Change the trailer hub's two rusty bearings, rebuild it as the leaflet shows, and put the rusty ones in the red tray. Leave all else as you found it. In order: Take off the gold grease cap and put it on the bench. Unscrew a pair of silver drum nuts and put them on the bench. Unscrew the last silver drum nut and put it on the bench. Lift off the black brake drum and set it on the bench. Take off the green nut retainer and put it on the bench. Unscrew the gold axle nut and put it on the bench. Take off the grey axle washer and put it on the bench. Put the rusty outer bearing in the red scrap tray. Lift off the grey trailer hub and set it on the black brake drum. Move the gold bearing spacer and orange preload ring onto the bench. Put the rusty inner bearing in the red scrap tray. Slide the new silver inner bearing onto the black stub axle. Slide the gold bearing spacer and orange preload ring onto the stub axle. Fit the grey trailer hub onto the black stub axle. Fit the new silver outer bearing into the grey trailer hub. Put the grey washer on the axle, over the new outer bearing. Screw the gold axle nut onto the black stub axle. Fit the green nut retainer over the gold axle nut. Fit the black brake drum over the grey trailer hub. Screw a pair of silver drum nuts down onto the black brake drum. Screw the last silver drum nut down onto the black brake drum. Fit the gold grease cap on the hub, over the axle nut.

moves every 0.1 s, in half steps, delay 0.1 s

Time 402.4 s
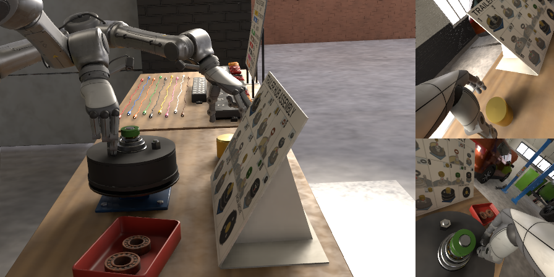C517 R445586516500600500528500404008t516534634i517568635m508549568r489546560e406500466 L511595594499600500413499550088t510501634i526397635m507397636r489457571e407535638

R499500499500446500500i500501500
R497500497500406500500t500497500i500503500
R496498496500384500500t500496500i500505500e489508404
R496498496501380499500t499495500i499503500m500500502r500499502
R496498499503382500500t500497500m500498507r500499506
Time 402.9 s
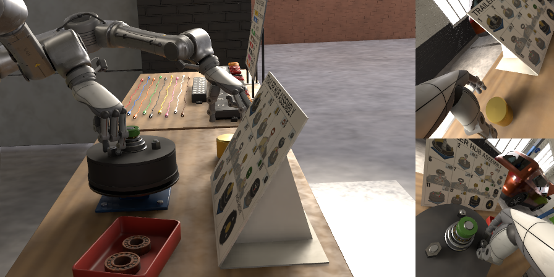C517 R445586516499600499581500441013t515530634i517571635m507549568r489546560e404500454 L511595594499600500413499550088t510501634i526397635m507397636r489457571e407535638

R496500499503382500500t501504500i500499500m499498512r500498511e480542376
R497500497503380500500t501507500i500496500m499499510
R497498497503394500500t501506500
R498496496504436498500t501505500i500496500
R499498499503474500500t500500499i500496501
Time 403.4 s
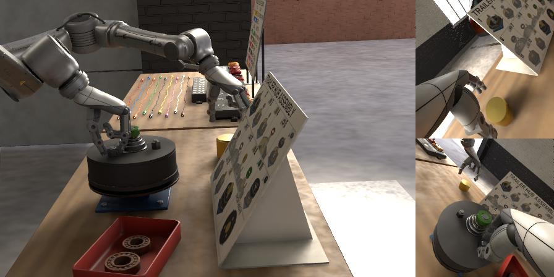C517 R445586517499600499594501533008t516534635i516569635m507547580r489544571e399509426 L511595594499600500413499550088t510501634i526397635m507397636r489457571e407535638

Rt500500499i500496500
R499498499501512499500t501506499i501496499e503496508
R499498499501554499500t502514497i502490496m500500497r500500497
R497498500500594500500t502517496i502489496e528468584
R499498501500616500500t502517495i502487496m500500496r500500497
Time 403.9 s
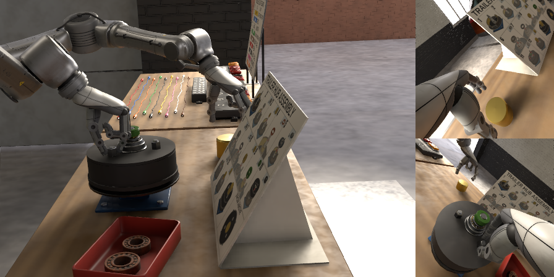C517 R445586516499600501599500515005t516535634i517566635m507547579r489544570e399509426 L511595594499600500413499550088t510501634i526397635m507397636r489457571e407535638

R499498501499620499500t502518494i502486495m500500497r500500497e527462625
R499498501497620500500t502519493i502485494m500500497r500500497
R499498501497618500500t502519493m500500497r500500497e519478625
R500498500497618500500t502519494m500500497r500501497
R499498499497606500500t501512496i501490497r500500499
